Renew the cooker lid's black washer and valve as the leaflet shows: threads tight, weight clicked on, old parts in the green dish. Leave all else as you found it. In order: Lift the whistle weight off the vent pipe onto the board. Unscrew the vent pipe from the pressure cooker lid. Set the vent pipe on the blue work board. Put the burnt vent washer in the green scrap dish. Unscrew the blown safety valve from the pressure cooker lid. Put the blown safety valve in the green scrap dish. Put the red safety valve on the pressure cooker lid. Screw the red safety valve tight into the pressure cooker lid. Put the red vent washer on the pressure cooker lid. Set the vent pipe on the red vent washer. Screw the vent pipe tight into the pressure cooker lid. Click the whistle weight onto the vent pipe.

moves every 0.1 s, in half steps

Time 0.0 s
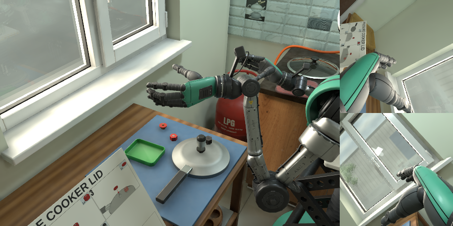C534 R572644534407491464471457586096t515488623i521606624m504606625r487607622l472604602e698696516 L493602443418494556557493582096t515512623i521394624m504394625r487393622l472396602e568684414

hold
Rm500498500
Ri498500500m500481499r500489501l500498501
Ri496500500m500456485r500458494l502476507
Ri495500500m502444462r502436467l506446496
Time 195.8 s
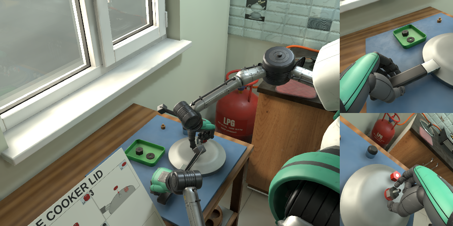C534 R519686475500600500557500582022t515522624i515573625m506544572r490541563l479539557e581615480 L496695432519591536584504445026t515475624i521434625m504434625r487435622l472437608e526681322

Rm500500502r500500502l500500502
Rm500500502r500500502
Rm500500502l500500501
R501500502498472501500m500500501
R501500502498428501500e531470527
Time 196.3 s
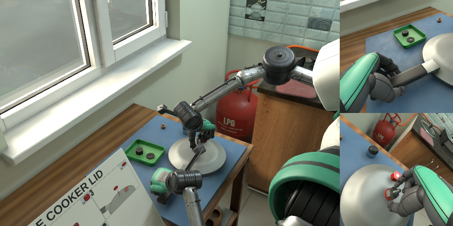C534 R519686475500600499551500586022t515521624i515573625m506544574r490540566l479539560e582615481 L496695432519591536584504445026t515475624i521434625m504434625r487435622l472437608e526681322

R501500502500398500500
R502498499500390500500
R502500499498388501500e573470549
R502500499498388501500
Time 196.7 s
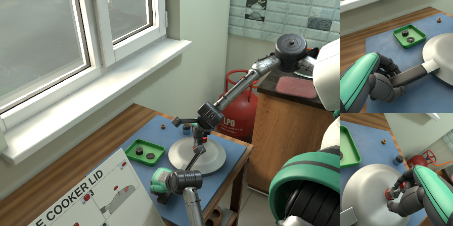C534 R519686475501600499478501597022t515521624i515573625m506544574r490540566l479539560e593608490 L496695432519591536584504445026t515475624i521434625m504434625r487435622l472437608e526681322

R502500499498388501500e585486547
R502500499498388501500
R501500502498388501500e585502538
R501500502496388502500e571496525 Le498502501
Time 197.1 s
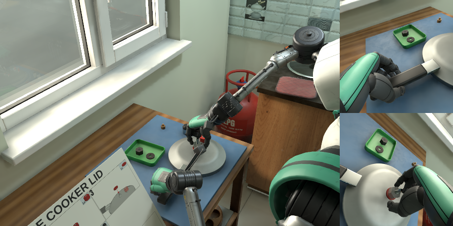C534 R519686475501600500414501551022t515521624i515573625m506543574r490540566l479539560e610606499 L496695432519591536584504445026t515475624i521434625m504434625r487435622l472437608e526681322

R500500500496400502500e547488511
R500500500496418502500
R497500499498430501500m500500502
R498502501501432502500e513552516
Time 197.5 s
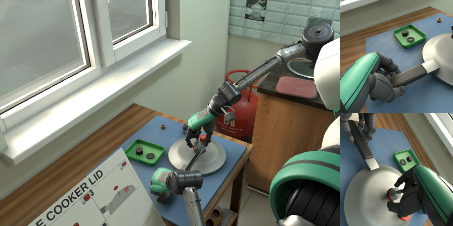C534 R519686475501600499400501490021t515521624i515573625m506543573r490540566l479539560e617605501 L496695432519591537584504445026t515475624i521434625m504434625r487435622l472437608e527681322

R497500499499430503500e513584520
R499500503498428501500e506596515
R499500503498424501500e489590504
R499500503500412500500
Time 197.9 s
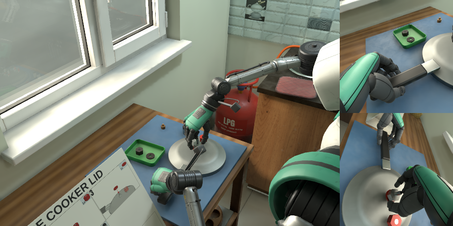C534 R519686475500600500418500443021t515521624i515573625m506543575r490540566l479539560e618623504 L496695432519591536584504445026t515475624i521434625m504434625r487435622l472438608e526681322

R500502500500398500500
R498498501500390500500
R498500501500388500500m500500499 Lm500506498r500504499l501503499
R500500500500386500500e393504442
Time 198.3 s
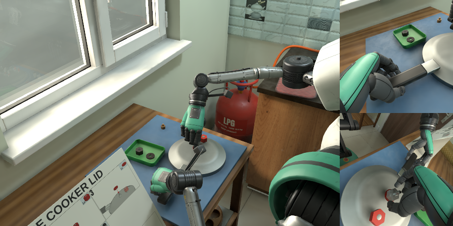C534 R519686475499600500480500402022t515521624i515573625m506543575r490540566l479539560e602631497 L496695432519591536584504445026t515475624i521434625m504434625r487435622l472438608e526681322

R500500500499386498500e388488429
R498498501502386499500
R498498501504386498500
R501498502504386498500e421488413
